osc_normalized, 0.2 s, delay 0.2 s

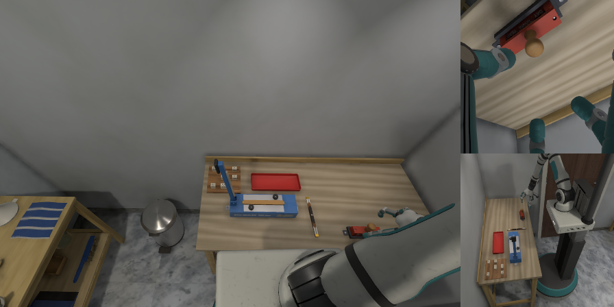R 294 -437 201, 36 -3 -93, 93 -2 36, 75, tips 0 -46 146, 109 -35 133, 27 36 146, -27 37 146, -113 -36 129. Base. Camera 16 182 1004, 63 -1 -78, -2 -100 0

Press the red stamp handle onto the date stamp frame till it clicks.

done
